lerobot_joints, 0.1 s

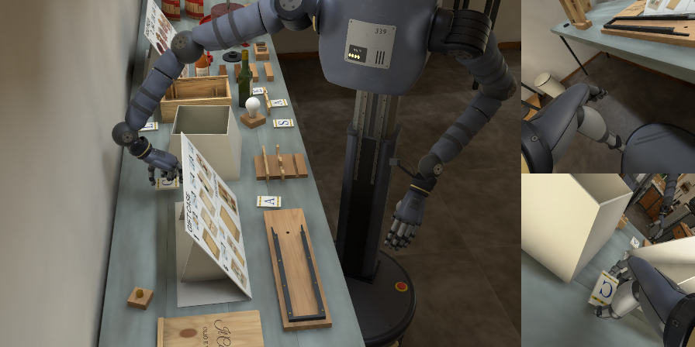R joints 41 63 -88 45 -53 79 23, 311 -547 830, 0 0 -100, -51 86 0, 47, tips 15 4 124, 15 89 125, 6 45 63, -10 42 57, -22 42 52. L joints -47 21 -20 108 -28 -19 65, 188 149 772, 4 -31 -95, -99 -11 -1, 96, tips 15 12 123, 21 -106 124, 4 -106 125, -12 -107 122, -28 -104 102. Torso joints 861. Base. Camera 1510 298 1960, -73 -32 -61, -40 92 0
{"right_j1.pos": 41.5, "right_j2.pos": 63.3, "right_j3.pos": -88.0, "right_j4.pos": 44.9, "right_j5.pos": -52.6, "right_j6.pos": 78.7, "right_j7.pos": 23.5, "right_grip.pos": 49, "right_thumb_x.pos": 15.2, "right_thumb_y.pos": 4.1, "right_thumb_z.pos": 124.3, "right_index_x.pos": 14.7, "right_index_y.pos": 88.6, "right_index_z.pos": 124.9, "right_middle_x.pos": 6.0, "right_middle_y.pos": 44.5, "right_middle_z.pos": 63.0, "right_ring_x.pos": -10.3, "right_ring_y.pos": 41.5, "right_ring_z.pos": 56.5, "right_little_x.pos": -21.8, "right_little_y.pos": 41.7, "right_little_z.pos": 51.6, "left_j1.pos": -46.9, "left_j2.pos": 21.2, "left_j3.pos": -20.1, "left_j4.pos": 107.8, "left_j5.pos": -28.5, "left_j6.pos": -18.9, "left_j7.pos": 64.6, "left_grip.pos": 100, "left_thumb_x.pos": 15.1, "left_thumb_y.pos": 12.0, "left_thumb_z.pos": 123.1, "left_index_x.pos": 21.1, "left_index_y.pos": -105.7, "left_index_z.pos": 124.2, "left_middle_x.pos": 4.0, "left_middle_y.pos": -106.2, "left_middle_z.pos": 125.3, "left_ring_x.pos": -12.5, "left_ring_y.pos": -106.9, "left_ring_z.pos": 121.5, "left_little_x.pos": -28.1, "left_little_y.pos": -104.4, "left_little_z.pos": 102.2, "t1.pos": 861.2, "forward.pos": 0.0, "left.pos": 0.0, "turn_left.pos": 0.0}

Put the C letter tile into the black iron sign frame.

{"right_j1.pos": 43.6, "right_j2.pos": 74.4, "right_j3.pos": -87.3, "right_j4.pos": 60.7, "right_j5.pos": -53.4, "right_j6.pos": 77.8, "right_j7.pos": 30.5, "right_grip.pos": 34, "right_thumb_x.pos": 15.2, "right_thumb_y.pos": 21.5, "right_thumb_z.pos": 124.1, "right_index_x.pos": 15.9, "right_index_y.pos": 71.5, "right_index_z.pos": 124.5, "right_middle_x.pos": 6.0, "right_middle_y.pos": 44.5, "right_middle_z.pos": 62.8, "right_ring_x.pos": -10.2, "right_ring_y.pos": 43.4, "right_ring_z.pos": 55.6, "right_little_x.pos": -21.8, "right_little_y.pos": 41.6, "right_little_z.pos": 50.7, "left_j1.pos": -46.8, "left_j2.pos": 21.2, "left_j3.pos": -20.1, "left_j4.pos": 107.7, "left_j5.pos": -28.4, "left_j6.pos": -19.0, "left_j7.pos": 64.6, "left_grip.pos": 100, "left_thumb_x.pos": 15.1, "left_thumb_y.pos": 12.0, "left_thumb_z.pos": 123.1, "left_index_x.pos": 21.1, "left_index_y.pos": -105.7, "left_index_z.pos": 124.2, "left_middle_x.pos": 4.0, "left_middle_y.pos": -106.2, "left_middle_z.pos": 125.3, "left_ring_x.pos": -12.5, "left_ring_y.pos": -106.9, "left_ring_z.pos": 121.5, "left_little_x.pos": -28.1, "left_little_y.pos": -104.4, "left_little_z.pos": 102.2, "t1.pos": 861.4, "forward.pos": -0.1, "left.pos": 0.0, "turn_left.pos": 0.0}
